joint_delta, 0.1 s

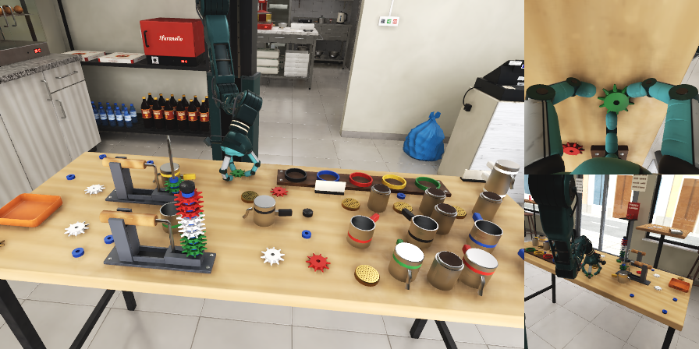R joints -39 18 90 -32 -85 -128, 456 229 0, -1 0 -100, -96 30 1, 50, tips 0 -33 138, 29 16 138, -28 16 138. Torso joints 711. Base. Camera 1271 542 521, -83 -23 -51, -28 96 3

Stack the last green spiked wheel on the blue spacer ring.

R500499498500502501497t500503499i498499499m502499499
